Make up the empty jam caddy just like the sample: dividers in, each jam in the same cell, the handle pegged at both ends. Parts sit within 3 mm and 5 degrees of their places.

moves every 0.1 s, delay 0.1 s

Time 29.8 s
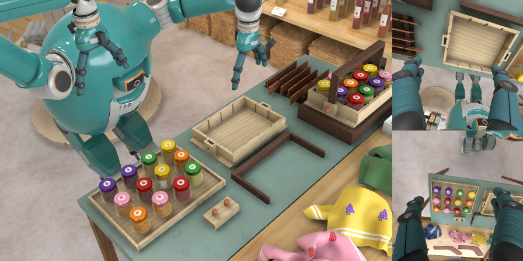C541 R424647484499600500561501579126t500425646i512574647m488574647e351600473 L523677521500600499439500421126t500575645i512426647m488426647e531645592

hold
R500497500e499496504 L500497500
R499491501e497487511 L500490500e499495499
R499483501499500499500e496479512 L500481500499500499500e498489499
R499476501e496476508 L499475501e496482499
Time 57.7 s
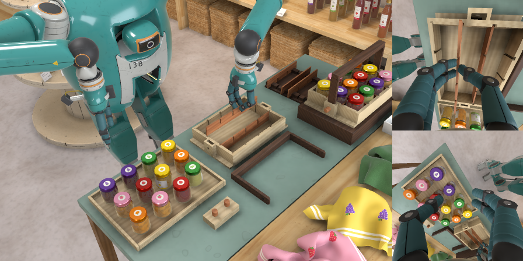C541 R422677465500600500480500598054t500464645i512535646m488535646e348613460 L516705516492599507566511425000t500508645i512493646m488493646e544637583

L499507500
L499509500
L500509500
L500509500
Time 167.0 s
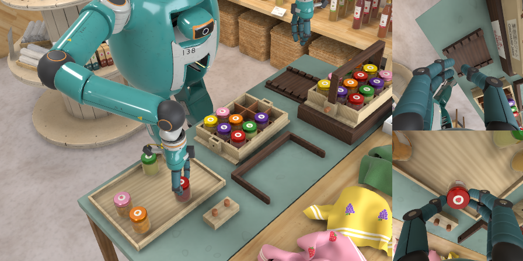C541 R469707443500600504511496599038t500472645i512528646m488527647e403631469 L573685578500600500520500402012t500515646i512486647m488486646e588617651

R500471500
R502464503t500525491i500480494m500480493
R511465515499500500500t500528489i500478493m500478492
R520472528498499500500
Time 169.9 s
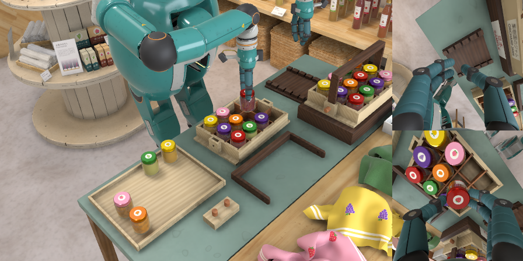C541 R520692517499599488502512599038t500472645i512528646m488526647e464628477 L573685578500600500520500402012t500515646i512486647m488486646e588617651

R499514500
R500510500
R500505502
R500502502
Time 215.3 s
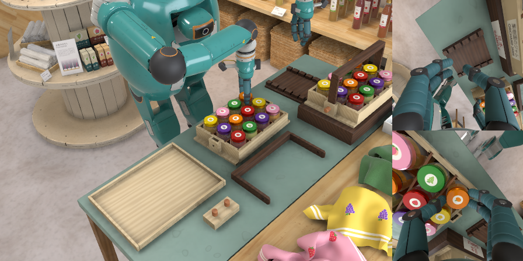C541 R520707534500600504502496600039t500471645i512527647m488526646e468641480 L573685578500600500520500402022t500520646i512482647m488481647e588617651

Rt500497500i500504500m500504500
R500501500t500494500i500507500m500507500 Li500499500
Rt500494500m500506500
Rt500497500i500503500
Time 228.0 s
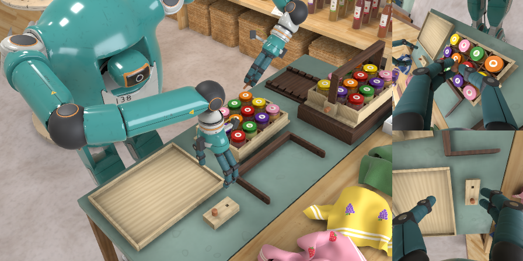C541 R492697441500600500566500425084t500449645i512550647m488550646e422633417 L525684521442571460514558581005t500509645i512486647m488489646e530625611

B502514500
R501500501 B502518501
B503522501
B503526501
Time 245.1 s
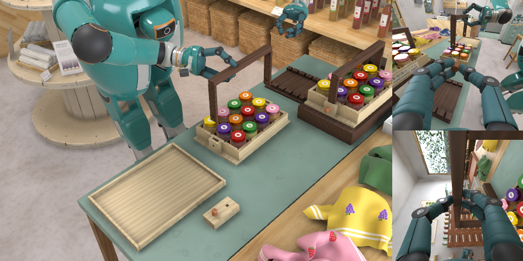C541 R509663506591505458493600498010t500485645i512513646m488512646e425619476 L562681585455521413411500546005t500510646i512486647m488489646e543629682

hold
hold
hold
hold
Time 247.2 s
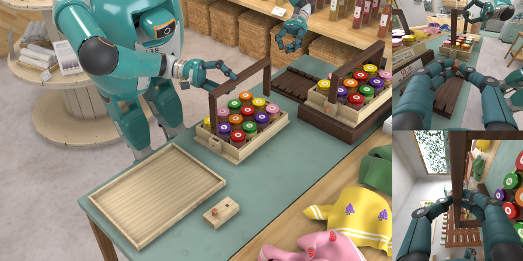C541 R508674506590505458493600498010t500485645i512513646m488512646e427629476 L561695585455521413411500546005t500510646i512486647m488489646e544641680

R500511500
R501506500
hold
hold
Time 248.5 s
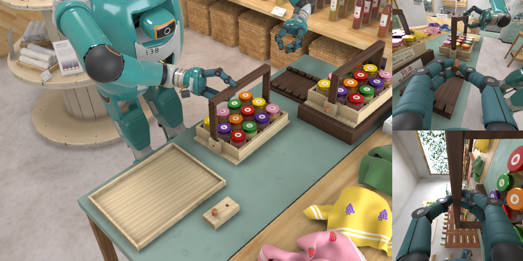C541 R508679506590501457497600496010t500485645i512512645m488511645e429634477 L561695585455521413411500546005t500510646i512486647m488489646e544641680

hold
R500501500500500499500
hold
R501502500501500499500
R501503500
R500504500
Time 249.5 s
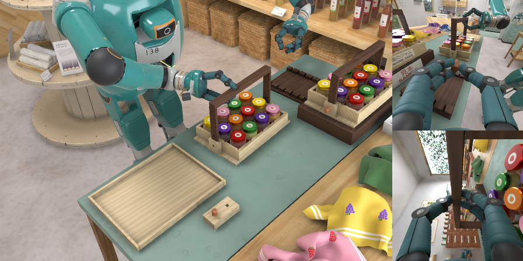C541 R508681506590500457499600496010t500485645i512512645m488511645e429636477 L561695585455521413411500546005t500510646i512486647m488489646e544641680

hold
hold
R499503500
R499507500499500500500
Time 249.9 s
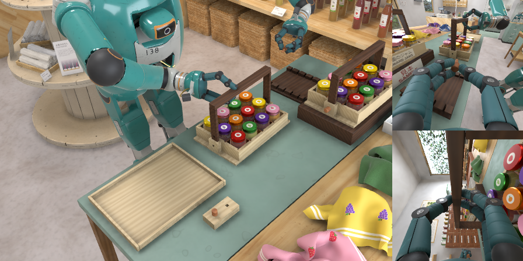C541 R508682506590500457499600496010t500485645i512512645m488511645e429637477 L561695585455521413411500546005t500510646i512486647m488489646e544641680

R500510500
R500511499
R500512500
R500512500t500525488i500481492m500479490
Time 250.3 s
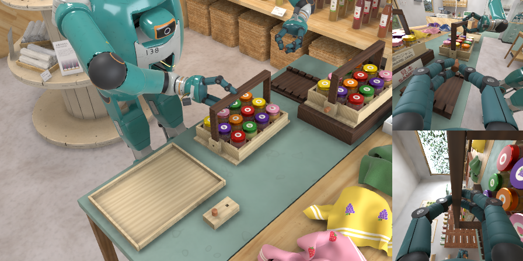C541 R508686505590499457499600496010t500485645i512512645m488511645e430640478 L561695585455521413411500546005t500510646i512486647m488489646e544641680

R500510500
R500507500
hold
R499502500500500501500
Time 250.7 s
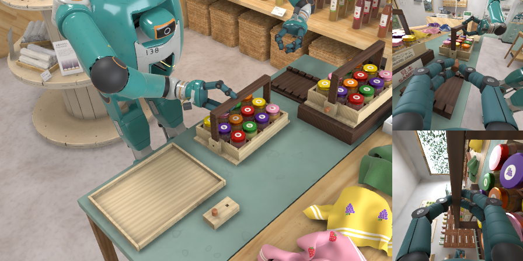C541 R508690506590499457499600496010t500485646i512512646m488511645e430643478 L561695585455521413411500546005t500510646i512486647m488489646e544641680

hold
R500501499
L499501498
L498503492500501500500
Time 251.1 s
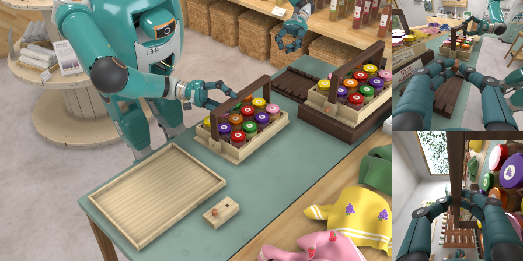C541 R508690506590500457498600496010t500484646i512512646m488510645e430643478 L561696585455521413411500546005t500510646i512486647m488489646e544641680

L496505483500503499500
L494508472500504499500
L491511463501505499500
L489514456501506499500
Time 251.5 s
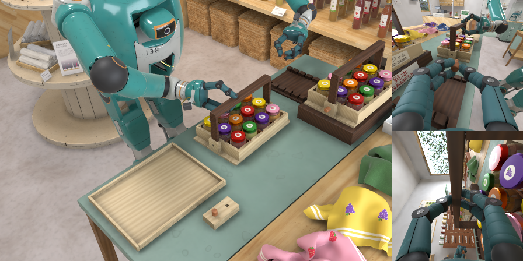C541 R508690506590500457498600496010t500484646i512512646m488510645e430643478 L559699576451521416414500550005t500510646i512486647m488489646e546646676

L488515452501507499500
L488517450501508499500
L488517451501507498500i500505498m500503498
L488519458501505499500i500504498
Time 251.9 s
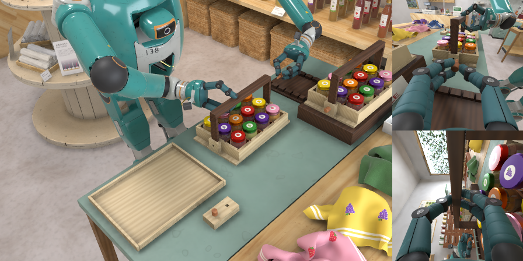C541 R508690505590500457498600496010t500484646i512512646m488510645e430643478 L554706555442523422420501560005t500510646i512486647m488489646e551658660

L488521468501504499500i500505498
L490520480m500502499
L493515490i500504499
L497508496
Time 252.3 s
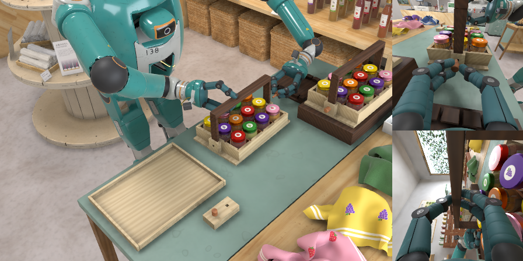C541 R508690505590500457498600496010t500484646i512512646m488510645e430643478 L549714543438524425423501564005t500510646i512487646m488489646e551666645

hold
hold
hold
L497502498500502500500
L495505496500503500500
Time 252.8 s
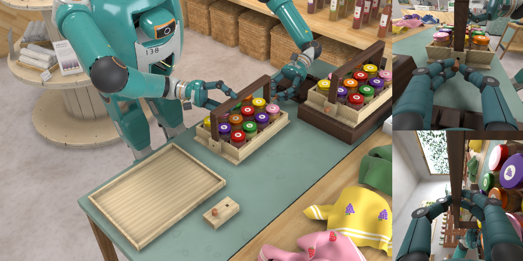C541 R508690506590500457498600496010t500484646i512512646m488510645e430643478 L549715542438525425423501564005t500510646i512486647m488489646e551667644

L495505495
L497503496
L497501497
L497500498
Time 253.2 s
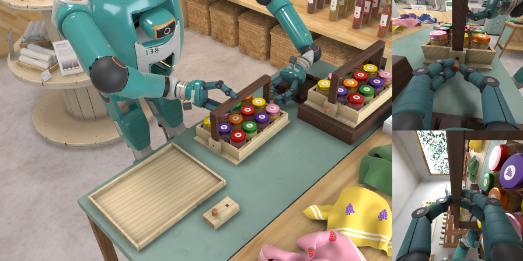C541 R508690506590500457498600496010t500484646i512512646m488510645e430643478 L547717540436525427425501566005t500510646i512486647m488489646e551668641

L497500498
L498500498
Rt500526486m500481490 L498500497
L497500497
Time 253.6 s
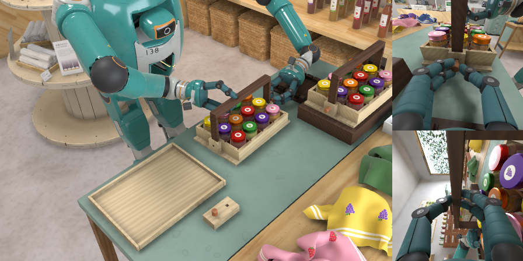C541 R508690505590500457498600496010t500484646i512512646m488510645e430643478 L546717539436525427425501566005t500510646i512486647m488489646e551668641

hold
hold
hold
L499501498
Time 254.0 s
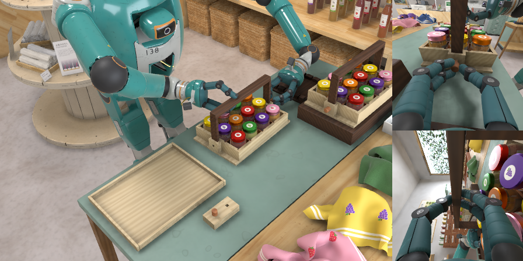C541 R508690506590500457498600496010t500484645i512512646m488511645e430643478 L545717539436525427425501566005t500510646i512486647m488489646e551669641

L497501496
L496501495
L496501496
L496501497
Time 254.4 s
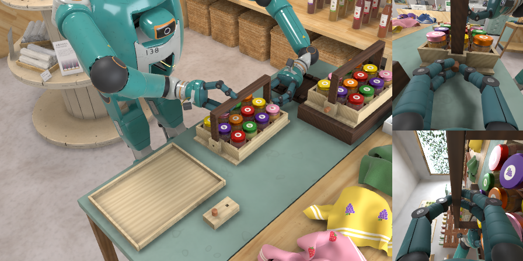C541 R508690505590500457498600496010t500484645i512512646m488511645e430643478 L544717537436525427425501566005t500510646i512486647m488489646e550669640

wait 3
Lt500498499i500502499m500501500
Lt500499500i500501500m500501500
Lt500502500i500498500m500498500
Lt500503500i500497500m500497500
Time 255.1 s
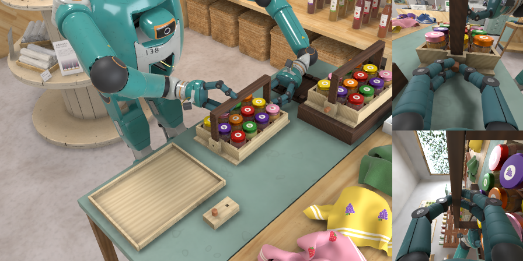C541 R508690506590500457498600496010t500484645i512512646m488511645e430643478 L543718537436525427425501566006t500510646i512486647m488489646e550669640

Lt500504500i500496500m500496500
Lt500508500i500494500m500494500
Li500497500m500496500
Li500499500
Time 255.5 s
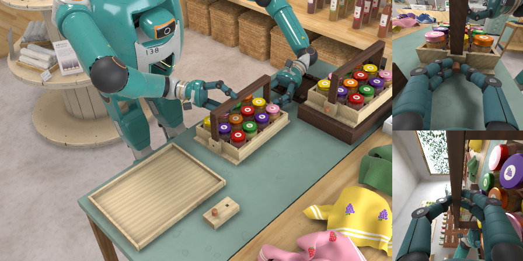C541 R508690505590500457498600496010t500484645i512512646m488511645e430643478 L543718537436525427425501566014t500515646i512482647m488485646e550669640

Li500501500
Lt500500499
L501500501i500501500
L504500503
L507501506
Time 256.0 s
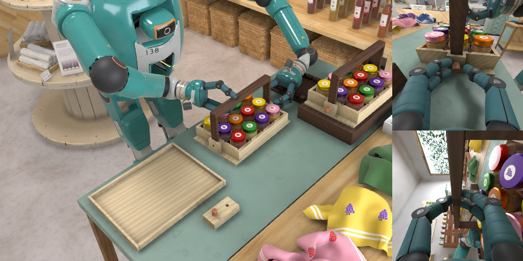C541 R508690505590500457498600496010t500484645i512512646m488511645e430643478 L543718537436525427425501566020t500519645i512481647m488483646e550669640

L508500507
L506499507
L501496507
L497494507
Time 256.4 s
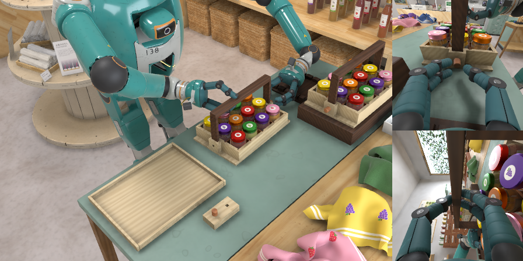C541 R508690505590500457498600496010t500484645i512512646m488511645e430643478 L546717540436525427425501566020t500519645i512482647m488482646e550669641

L494493506
L494495504
L495498500
L496500497
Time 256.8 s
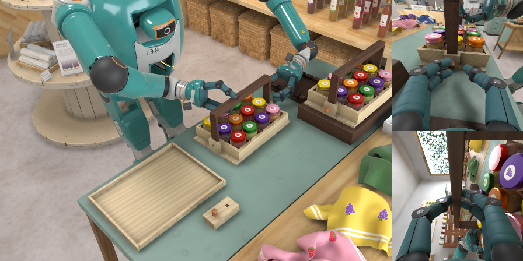C541 R508690506590500457498600496010t500484645i512512646m488511645e430643478 L544715542436525427425501566020t500519645i512482647m488482646e551667645

L496500495
L496500496
L497500497
L498500498
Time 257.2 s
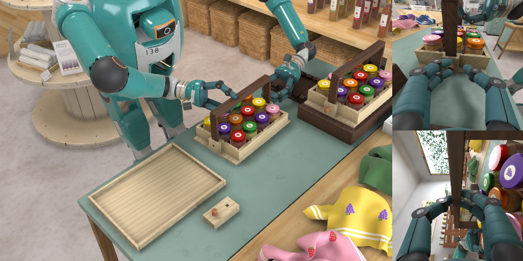C541 R508690505590500457498600496010t500484645i512512646m488511645e430643478 L542715541436525427425501566020t500519645i512482647m488482646e551667644

Lm500499501
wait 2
Rt500514494i500490496m500490496
Rt500499500i500499500m500499500 Lm500498501
Rt500499500i500501500m500501500
Rt500498500i500503500m500503500
Rt500498500i500504500m500504500
Rt500494499i500508500m500509500 Lm500498502
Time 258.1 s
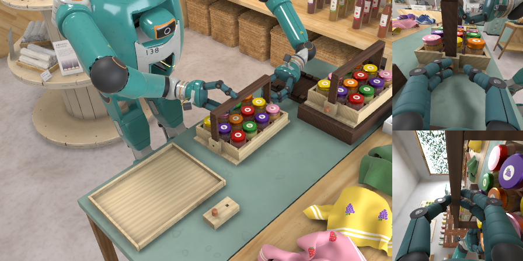C541 R508690505590500457498600496014t500481646i512513646m488512646e430643478 L542715541437525427425501566020t500519645i512482647m488483646e551667644

Rt500493499i500508500m500509500 Lm500497502
R500500500t500496500m500507501
Rt500499500m500504501
hold
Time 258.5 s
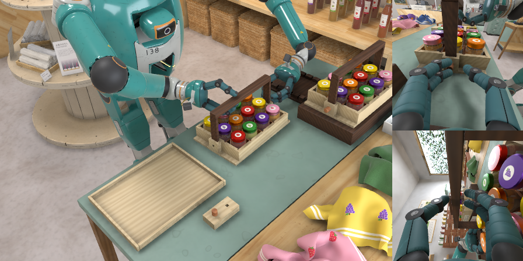C541 R508690505590500457498600496029t500475645i512521646m488521646e430643478 L542715541437525427424501566020t500519645i512482647m488483647e551667645

R495500502i500501501e502499501 L501499501
R488500506m500501500 L506496507m500496501
R483494509502501500500 L511491517
R480483510506504500500 L513485528m500501499
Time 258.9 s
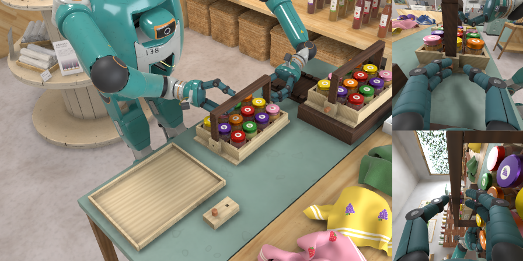C541 R506690507590500457498600496030t500475645i512523647m488522647e430643478 L543714542436525427425501566021t500519645i512482647m488481648e551666645

R484470503512508501500 L511480537
R492460489520512502500e486473491 L508476543
R497463473523514503500 L506475546
R496477458523514503500 L506474547m500501500
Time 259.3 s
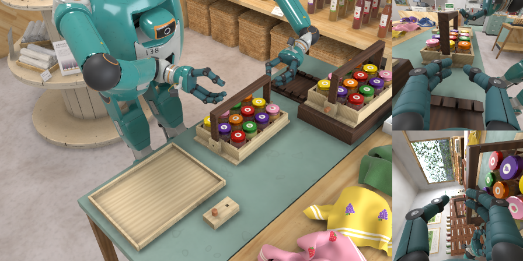C541 R499679506585511448496599514030t500475645i512523647m488523647e426637475 L548706557437525427424501566021t500519645i512482647m488481647e551657658

R495489448523513503500 L506473547
R494495444522512502500 L505473546
R494498443520512502500 L505475543
R494499444520512503500 L505479538
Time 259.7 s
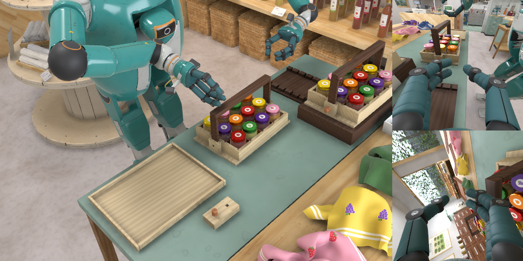C541 R497672486573533440498588547030t500475645i512523647m488523647e408625470 L550694578437525427424501565020t500519645i512482647m488482647e548642673

R495499444520512503500e470479501 L504483530
R495499443520512503500e476481502 L503488521
R494498443520512503500e483483503 L502493512
R493499444520512503500 L501498505
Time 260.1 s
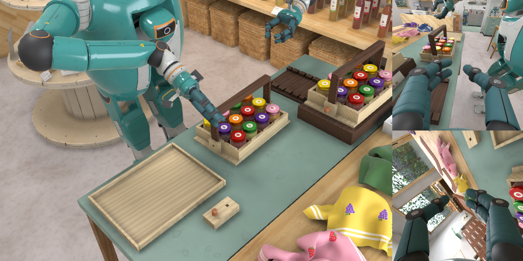C541 R495672461560554441505571570030t500475645i512523647m488523647e395617470 L551686591437525427425501566020t500519645i512482647m488482647e545631679

R494497443520512502500
R494499443521512502500
R494507447522513502500
R495520453524514503500
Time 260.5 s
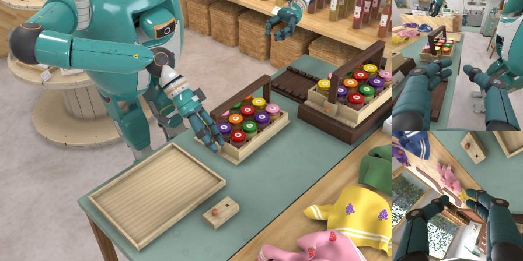C541 R493673437548573451517547587030t500475645i512523647m488523647e393613470 L552686593437525427425501566020t500519645i512482647m488482647e544630680

R497535466524514503500
R499546482522514503500
R499550493519512503500
R499546498516510502500
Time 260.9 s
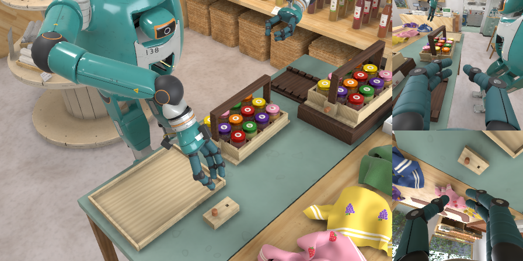C541 R492687423536589472534516593030t500475645i512523647m488523647e404621470 L552686592436525427425501566020t500519645i512482647m488482647e544630680

R500537499511507501500
R500526499505504501500
R500515500502502500500
hold
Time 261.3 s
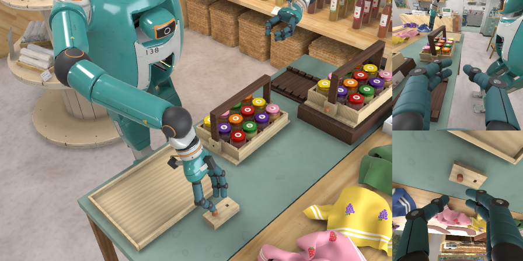C541 R492703422531594485543500590030t500475645i512523647m488523647e413632471 L552686592436525427425501566020t500519645i512482647m488482647e544630680

hold
R500500500
hold
R498504501t500502499i500497499m500498499e499497499
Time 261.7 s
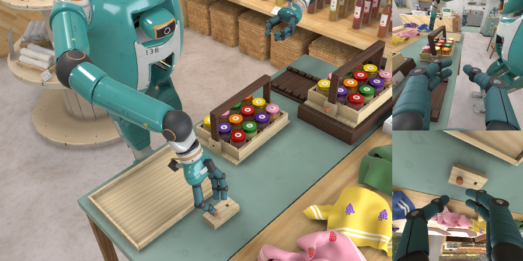C541 R491704422531594485544500590030t500475645i512523647m488523647e413633471 L552686593436525427425501566020t500519645i512482647m488482647e544630680

R496510504500499500500t500505499i500495499m500496499
R495515505t500502500i500498500m500499500
R496518504t500504499i500497499m500497499
R497518502t500498501i500502501m500502501
